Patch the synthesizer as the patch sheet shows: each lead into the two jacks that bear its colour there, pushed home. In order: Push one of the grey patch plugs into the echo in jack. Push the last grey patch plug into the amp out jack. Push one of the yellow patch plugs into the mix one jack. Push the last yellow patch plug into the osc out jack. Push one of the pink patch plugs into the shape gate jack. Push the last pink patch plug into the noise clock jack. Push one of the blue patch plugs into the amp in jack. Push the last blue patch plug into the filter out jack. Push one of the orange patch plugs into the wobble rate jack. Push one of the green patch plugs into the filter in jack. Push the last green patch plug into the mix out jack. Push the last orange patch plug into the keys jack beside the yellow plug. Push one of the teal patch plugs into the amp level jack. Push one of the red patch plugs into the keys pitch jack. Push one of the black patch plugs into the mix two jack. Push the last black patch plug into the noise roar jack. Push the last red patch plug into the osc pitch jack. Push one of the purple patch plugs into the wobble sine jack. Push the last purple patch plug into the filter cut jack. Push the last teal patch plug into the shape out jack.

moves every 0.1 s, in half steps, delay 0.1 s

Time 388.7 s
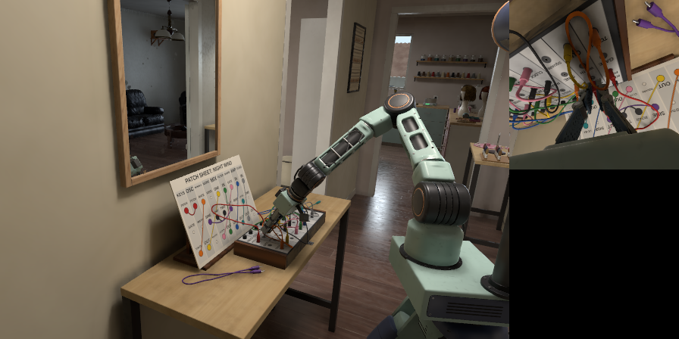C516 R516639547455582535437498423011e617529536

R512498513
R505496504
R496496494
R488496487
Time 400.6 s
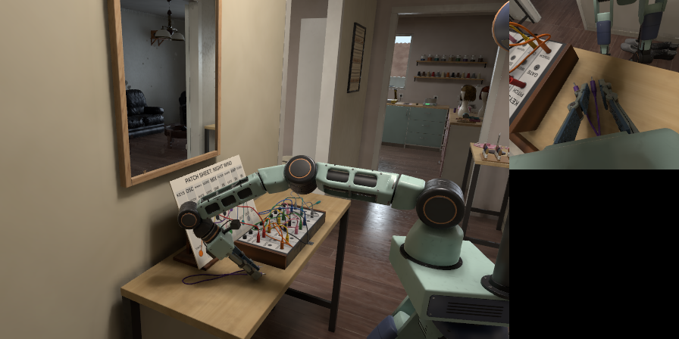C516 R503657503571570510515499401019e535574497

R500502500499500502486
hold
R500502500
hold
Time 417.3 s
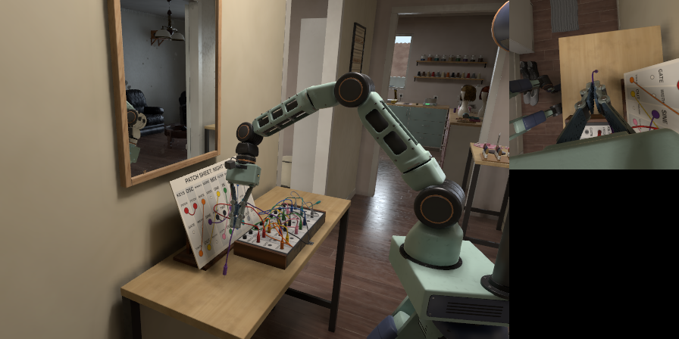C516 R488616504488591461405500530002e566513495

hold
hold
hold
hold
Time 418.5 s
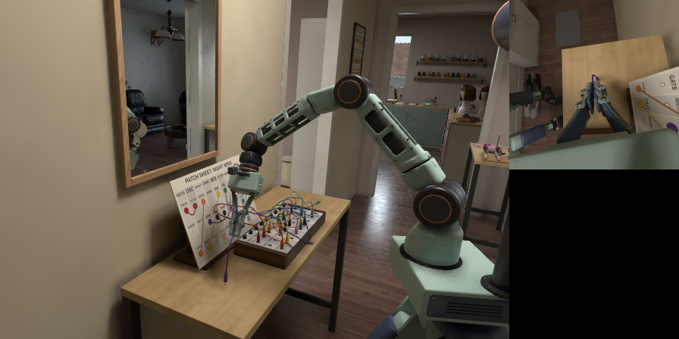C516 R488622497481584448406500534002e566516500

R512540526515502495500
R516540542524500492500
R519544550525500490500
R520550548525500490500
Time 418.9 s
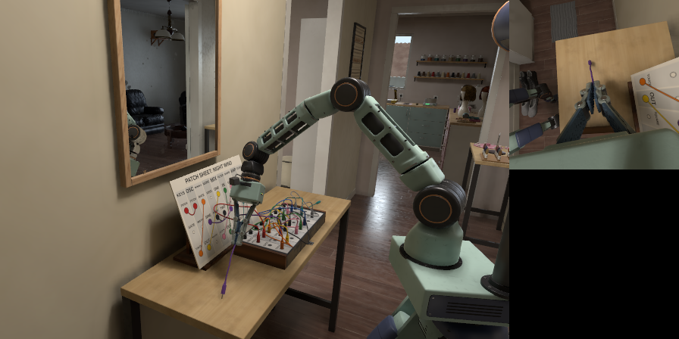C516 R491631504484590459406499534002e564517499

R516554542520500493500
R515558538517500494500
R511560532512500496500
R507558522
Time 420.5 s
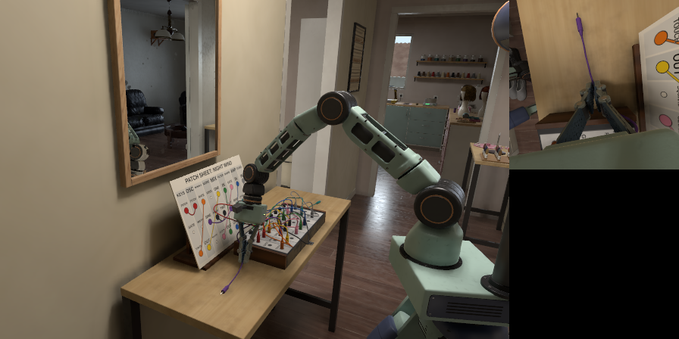C516 R495653516489596473406499535010e557526501

hold
R499500497
R497502486496502500500
R492504471490504505500
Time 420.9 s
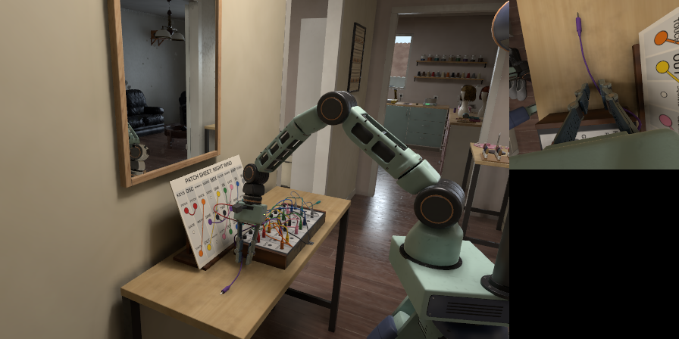C516 R495653515489596472406499535024e557526501

R487506456483506506500
R483506444477506508500
R482508442472504511500e514522542
R482508446469502514500
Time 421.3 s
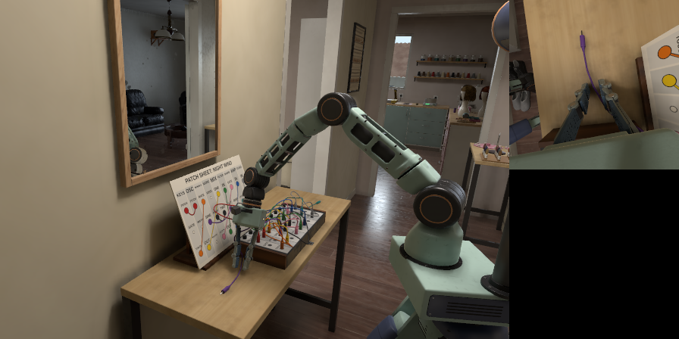C516 R492654505483590460408500538024e559529507

R481506454467502513500
R479506454466502515500
R484506464472500513500
R490502477479500509500
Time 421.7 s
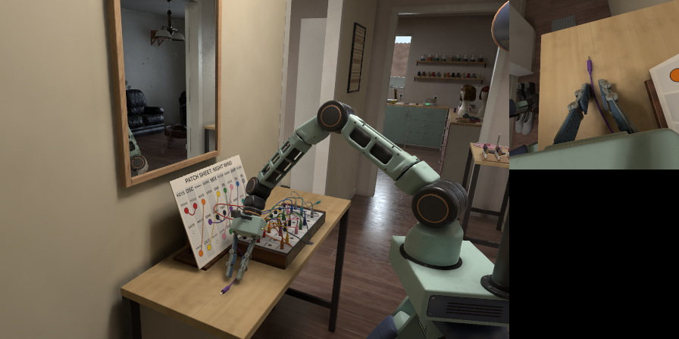C516 R488656495474576440408500540024e561537517

R494500487490500505500
hold
hold
hold
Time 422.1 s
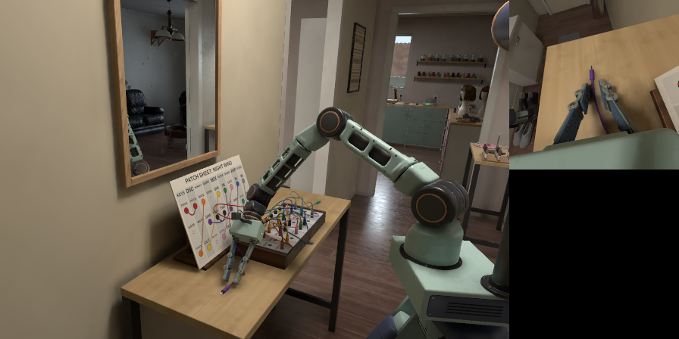C516 R487656492473571435408500539024e561540519

R498500495495504502500
R494500487492508505500
R493502478486510508500
R491502473484514509500
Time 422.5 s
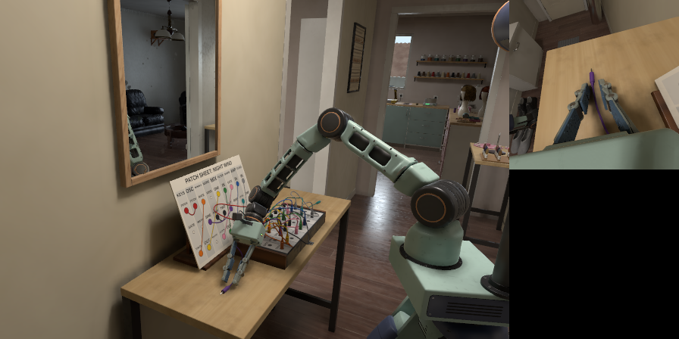C516 R486656489467566433410500544024e563541522

R490506475484514509500
R493506478486510508500
R497510486492506503500
R500512496497504501500
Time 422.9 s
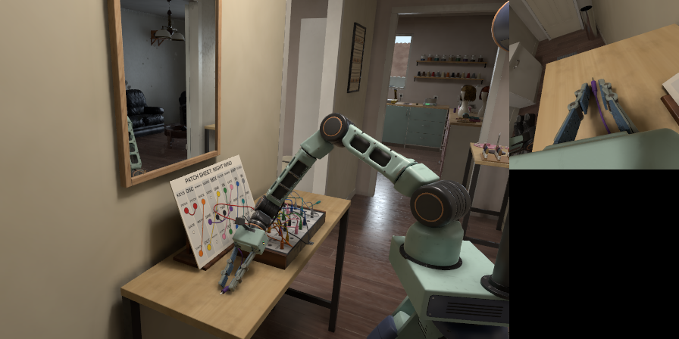C516 R485657485459558430414500551024e566546527

hold
R499510497500500500500
hold
hold
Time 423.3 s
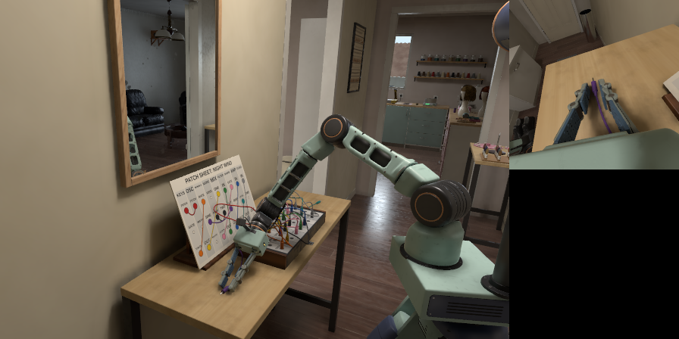C516 R485657485458556429414500551024e566547528

R499506497503500499490
R499504497503500499490
R498504499502500501490
R497502501502500501486
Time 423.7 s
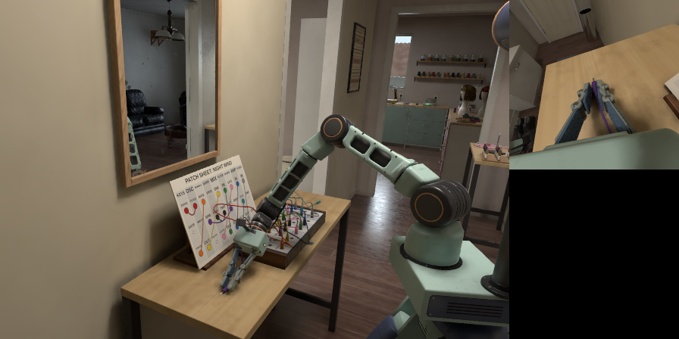C516 R485657485458557429414500551013e566547527

hold
hold
R499502502500500500500
hold
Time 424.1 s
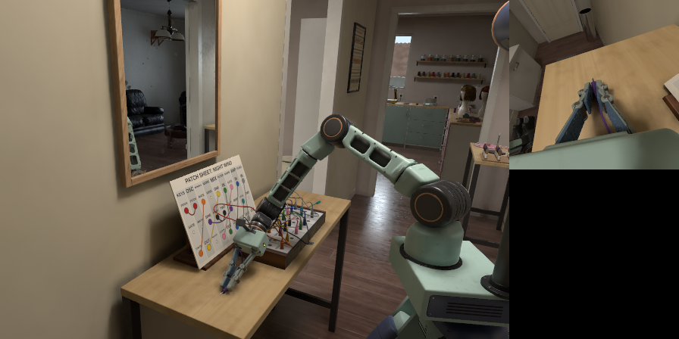C516 R485657485458557429414500551011e566547527

R499500502
R500488500
R500472500503496499500
R500458500505490498500
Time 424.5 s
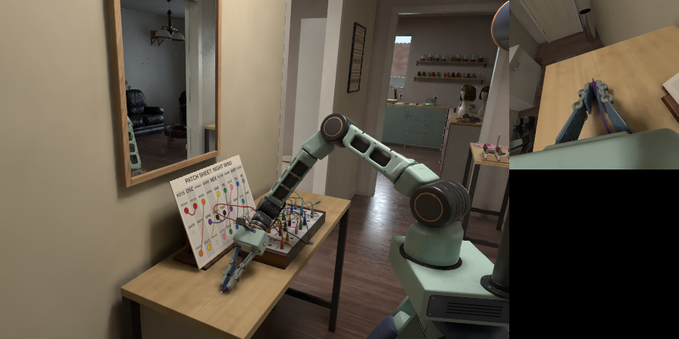C516 R485654485459558430414500551011e567544526

R497454501510482497500
R498462499512476496500
R500470500515470495500
R499474502517468496500
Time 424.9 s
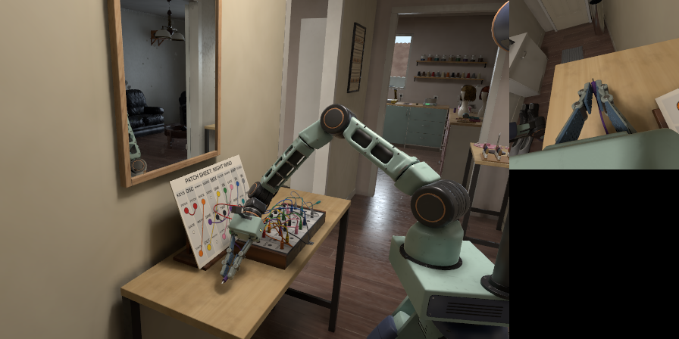C516 R485646485472565429406498535011e563537518

R497474501517466494500
R499476502519466495500
R499476502519468496500
R502472501517468496500
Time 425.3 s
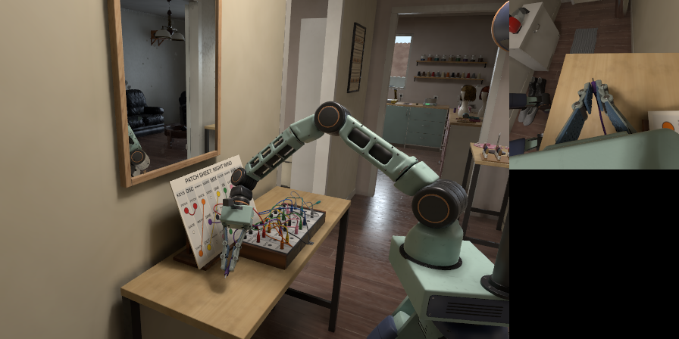C516 R484640486492575434401498511011e556534510

R502470501519466496500
R505466498518466498500
R510462497516468502500
R511458498518468503500
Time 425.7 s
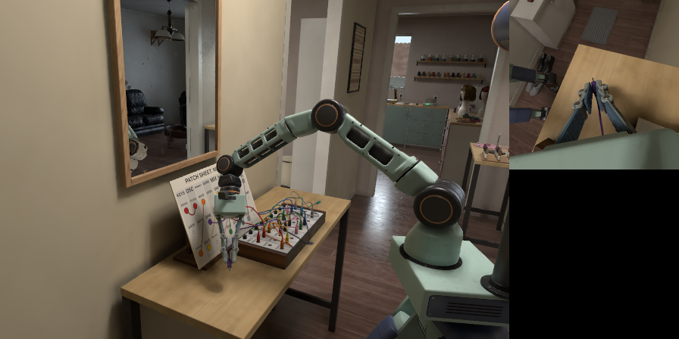C516 R486633486507583445401499485011e553531502

R515456499518466503500
R519456501518466505500
R523454502517468506500
R528452506517468506500
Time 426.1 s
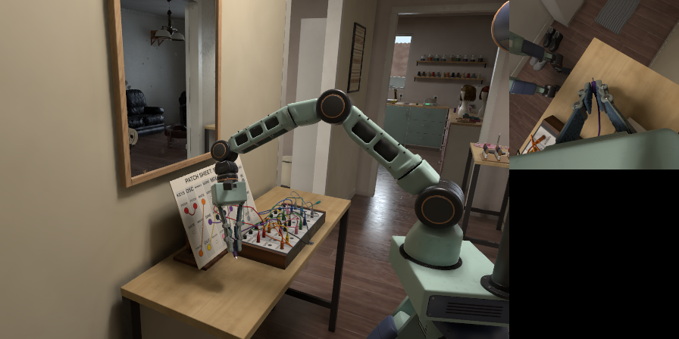C516 R490623486516590460408499461011e556522494

R532454512515466506500
R536454518514466508500
R539454521514468509500
R541454527515468510500
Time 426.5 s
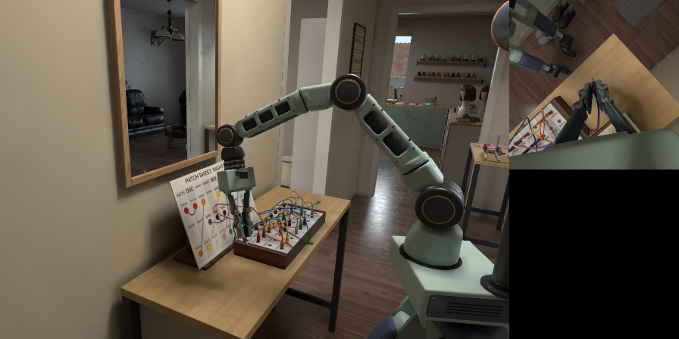C516 R497613490518595475420499439011e564512489

R543456534515466510500
R545458539513468511500
R546460543511468511500
R547460550512466513500
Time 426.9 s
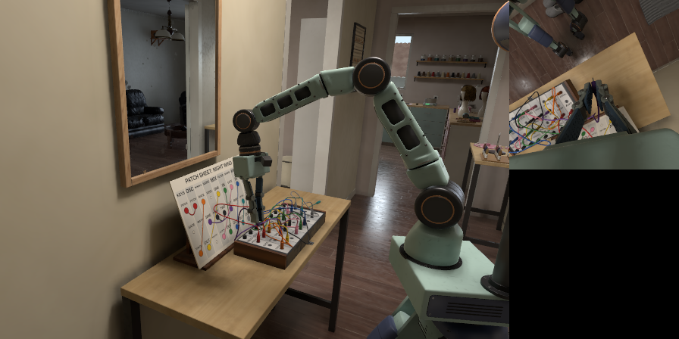C516 R507604498513599489438499421011e577502485

R548464555512468513500
R549468562509468514500
R547474567508466514500
R546480571507468515500
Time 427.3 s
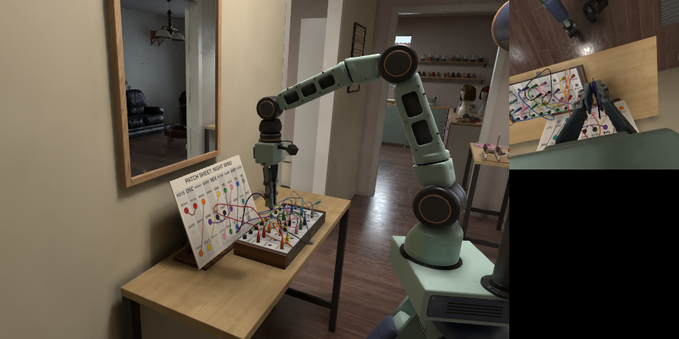C516 R517597511503600498460499408011e591495481

R546484575507468515500
R545488579507468515500
R541492582506466517500
R540494586504466517500
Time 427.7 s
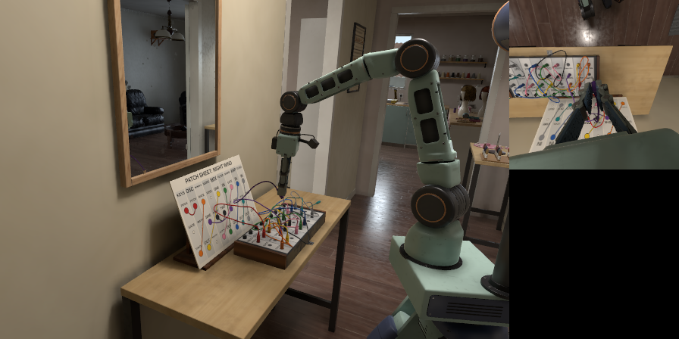C516 R527594528490599501484499401011e600492480

R538494590502468516500
R538496592502468518500e522506538
R538498592502466518500
R540500592499466519500
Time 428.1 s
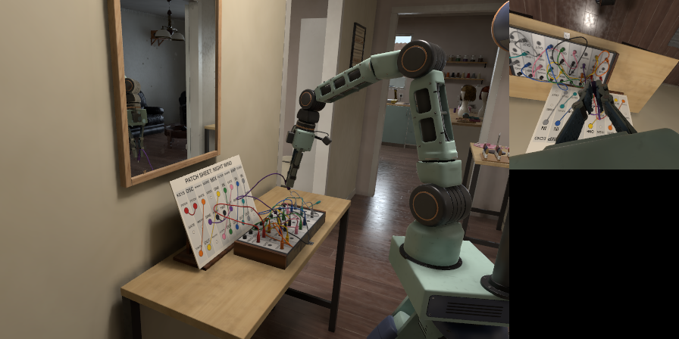C516 R535593548477597498508500400011e605493487

R537502593497466518500
R537510593497466518500
R535518593498466516500
R533532588496468516500
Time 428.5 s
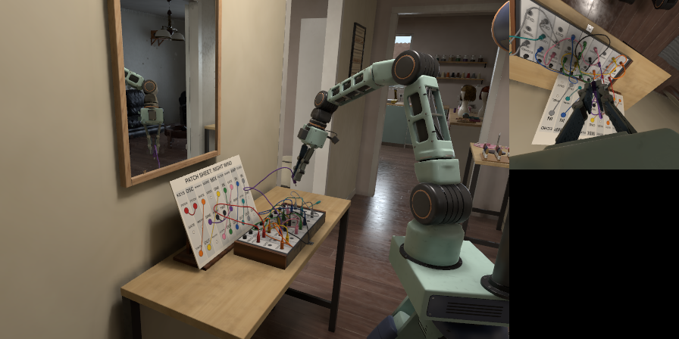C516 R543595568466593487533499406011e607501505

R528546584494468517500
R523562573494466517500
R518576560492466516500
R508588541492470514500
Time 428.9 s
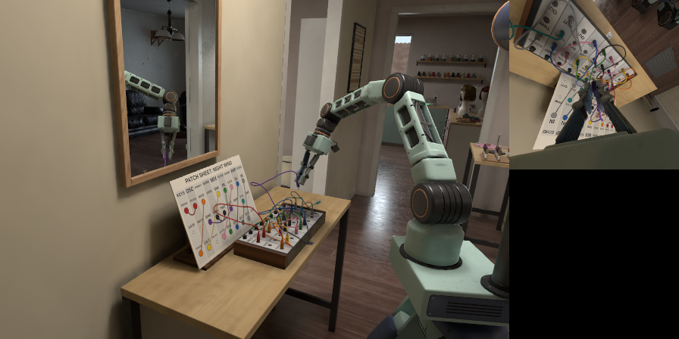C516 R548608584460587472556499417011e610519528

R501596526491472512500
R495592509493478508500
R493582497495486507500
R493570491
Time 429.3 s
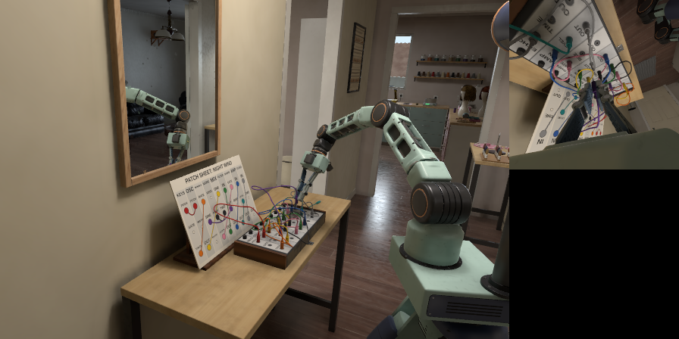C516 R547627587459582460569499428011e609538540

R495556490
R495540492500498500500
R498524495
R499514497
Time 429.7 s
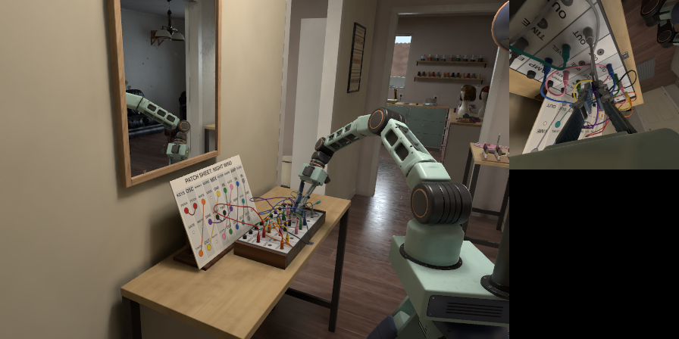C516 R546637586459582459570499429011e608542542

hold
hold
hold
hold
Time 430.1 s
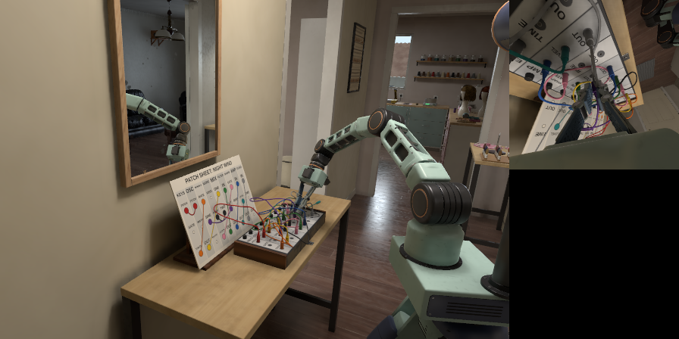C516 R546637586459582459570499429011e608542542

hold
R498502499
R497506497
R497512497
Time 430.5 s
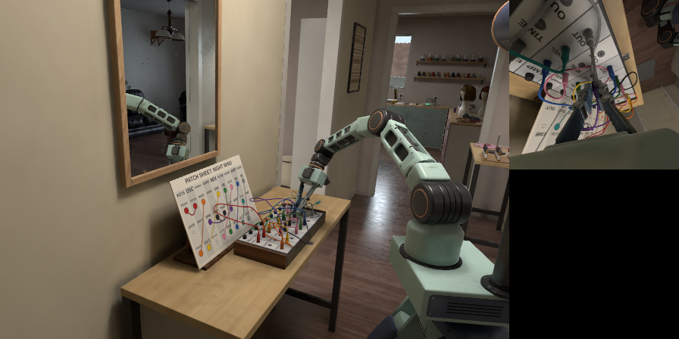C516 R546638585459582459570499429011e608542542

R498514499
R500514500
R500514500
R500512500
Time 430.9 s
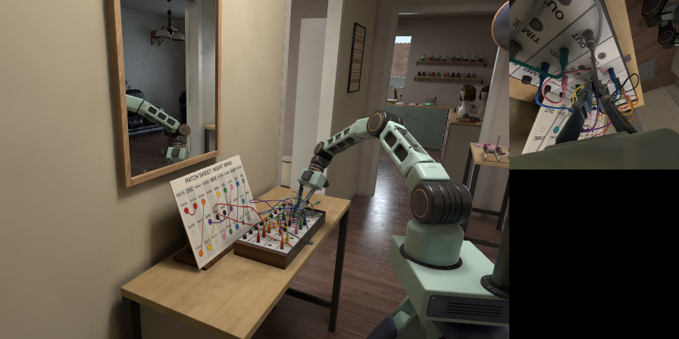C516 R546640585459581459570500429011e608543543

hold
R500504500
hold
R500506500
R502512501
R502518501
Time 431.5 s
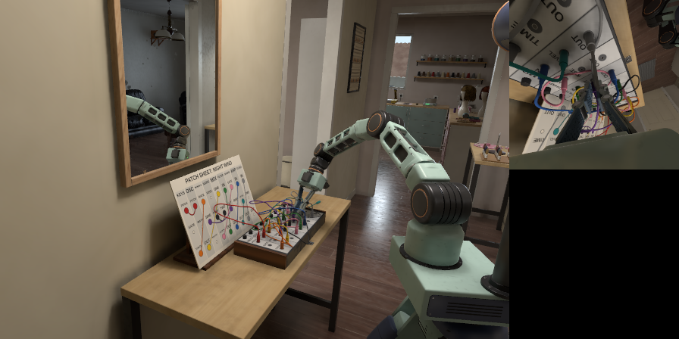C516 R546641585459581459570500429011e608544543

R502524501
R502528501
R500522500
R500522500
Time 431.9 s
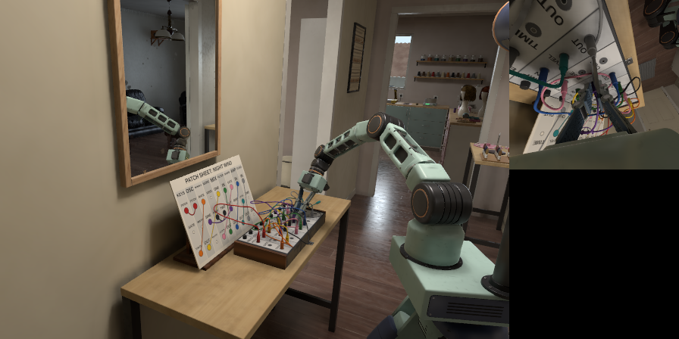C516 R546643585458581459570500429011e608546544

hold
hold
R500510500501502498500
R500498500
R500496500
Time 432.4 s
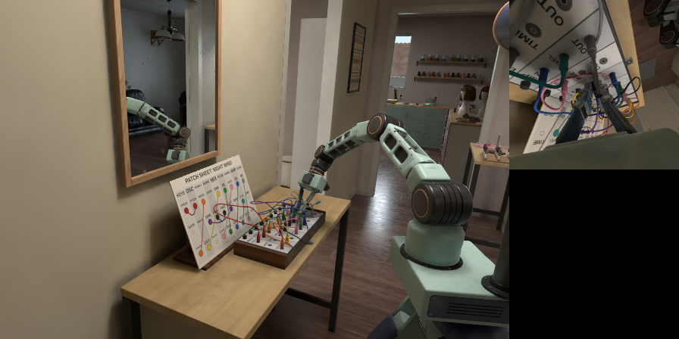C516 R546643585458581459570500429011e609545544

hold
hold
R499496502499498502510
R499496502499498502508
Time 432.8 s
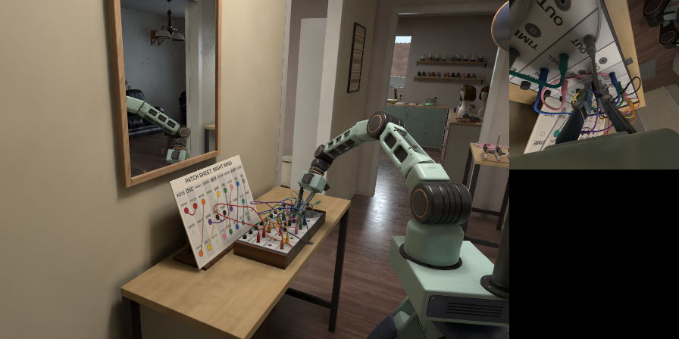C516 R546643585458581459570500428011e608545544

hold
hold
hold
hold
R502484501500500500505
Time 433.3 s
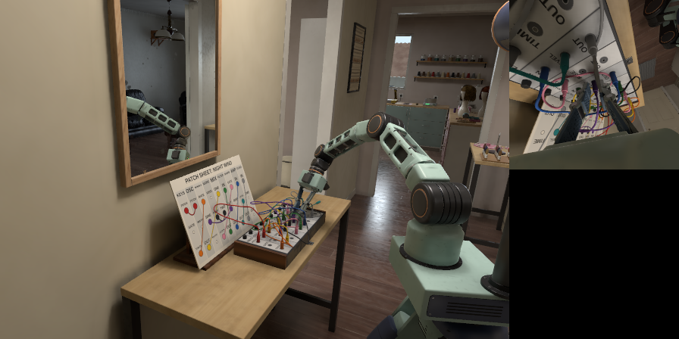C516 R546642585458581458570500429019e608545544

R502462501
R503432503
R504414506501500498500
R509410514507500494500
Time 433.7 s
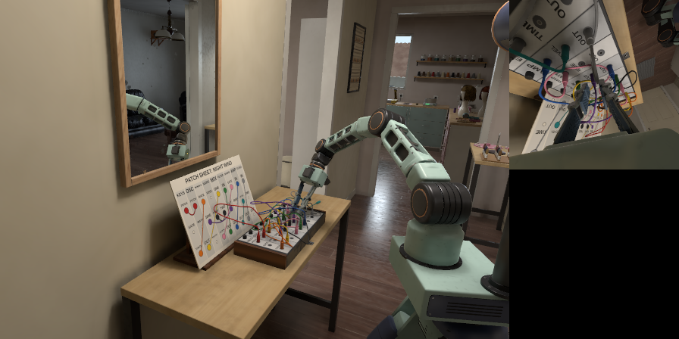C516 R546632586458581459570500429024e609539541

R516418521511498489500
R526438533517498483500
R533458543522498476500
R535470548525496473500
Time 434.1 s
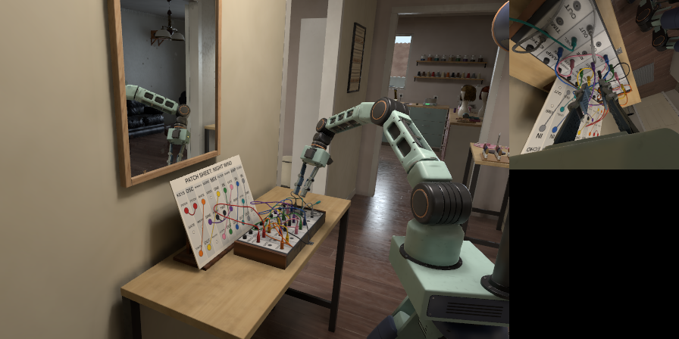C516 R551616592467589468571501429024e606530536

R538478553528496472500
R537488555528496472500
R534496556528496472500
R531504559530496473500
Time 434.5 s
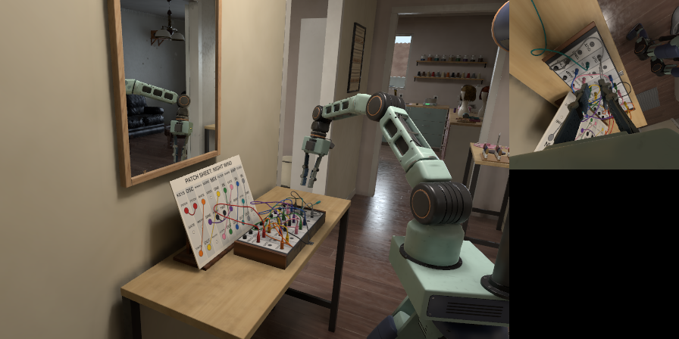C516 R559612604487598486573500432024e600528533

R529510558529498475500
R529516558530498473500
R527522558530496473500
R525528557530496473500
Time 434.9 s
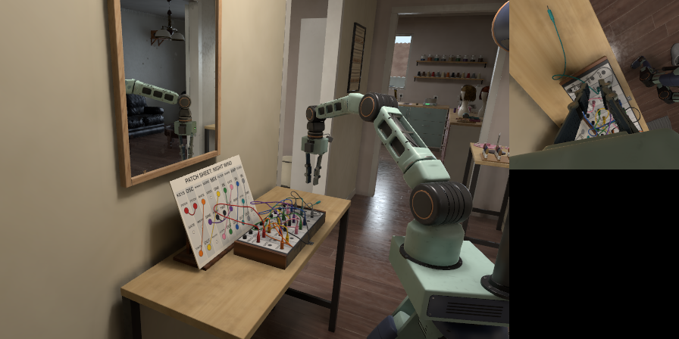C516 R565614616507599508574500433024e594528531

R526534555529496475500
R527540551531496475500
R528544549532496474500
R524546543529496475500
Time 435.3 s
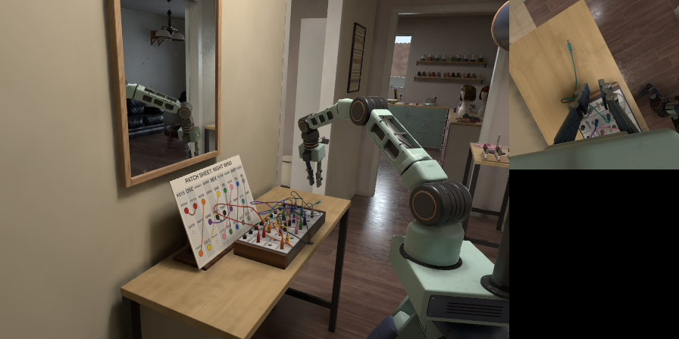C516 R571622628525592530576500435024e586531530

R520546538528498478500
R515538527522498483500
R509526514513498488500
R506514507
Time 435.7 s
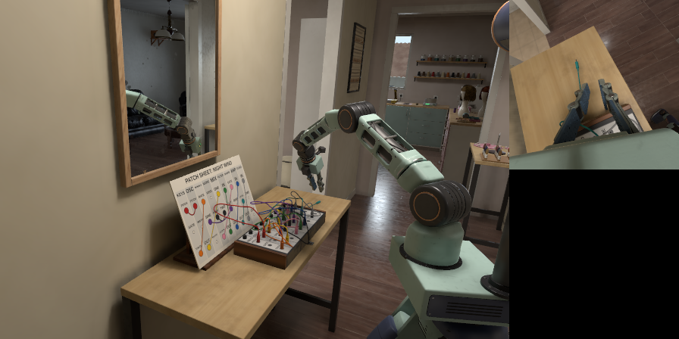C516 R575630636537581545578500437024e578537530

R501504503503500499500
R502500501
hold
hold
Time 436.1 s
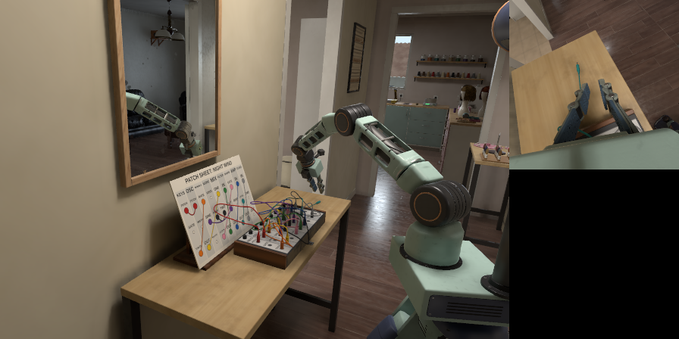C516 R576631636538580547578500437024e577537530

hold
B501498500
B502492500
B504483500
B506476500
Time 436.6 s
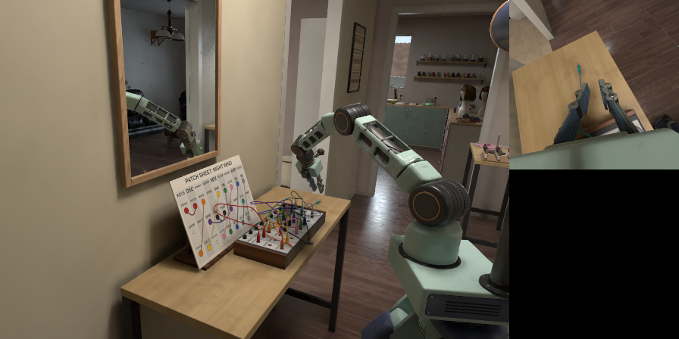C516 R575631639538580547578500437024e577537533

B507471500
B507470499
B507473499
B506478500
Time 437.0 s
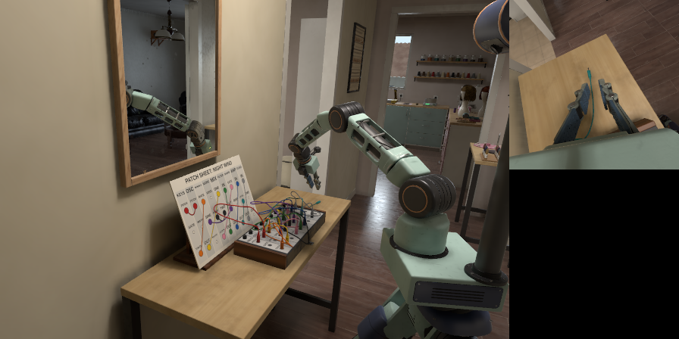C516 R574632652538580547578500437024e575537546

B504484500
B502492500
hold
hold
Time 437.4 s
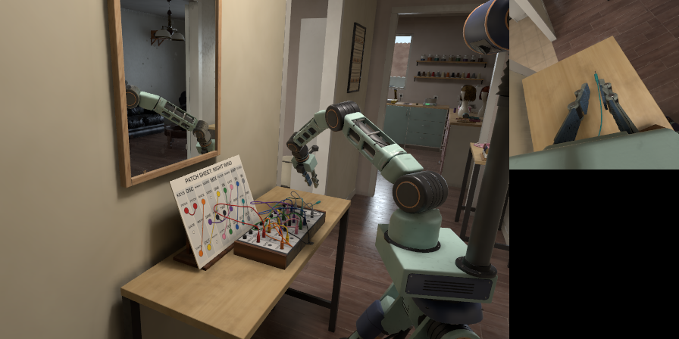C516 R573632657538580547578500437024e574537550

hold
hold
hold
R506516507506500496500
R513534516512500492500
